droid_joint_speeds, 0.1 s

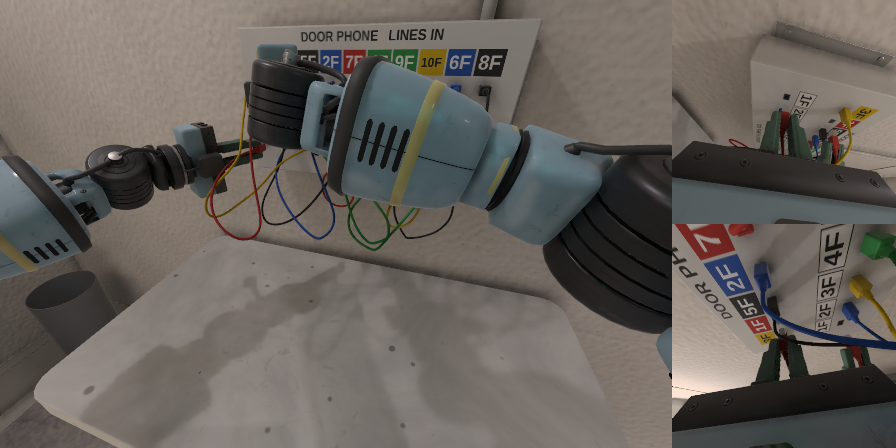R joints 139 -3 -84 64 19 -56 -14, 742 114 1163, 97 24 -1, -1 0 -100, 12. L joints 124 45 -82 80 -34 13 33, 755 174 1059, 71 -71 1, 0 1 100, 12. Torso joints 284. Base. Head 2 31. Camera 241 3 1208, 86 3 -51, 3 -100 0

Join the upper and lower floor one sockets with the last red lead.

[-0.02, -0.04, 0.02, -0.20, -0.05, 0.17, 0.00, 1.00, 0.00, -0.26, 0.05, -0.35, -0.01, 0.16, -0.07, 1.00, 0.000, 0.000, 0.000, 0.00, 0.00, 0.00]
